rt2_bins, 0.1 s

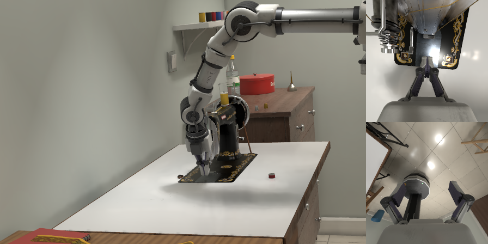R 680 -248 238, 0 0 -100, 0 -100 0, 96. L 578 554 37, 29 -26 -92, -67 -75 0, 0. Camera -1067 1387 498, 89 -42 -16, -44 -89 -9

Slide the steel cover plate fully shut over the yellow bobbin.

0 128 128 128 128 128 128 0 125 131 138 128 128 128 149
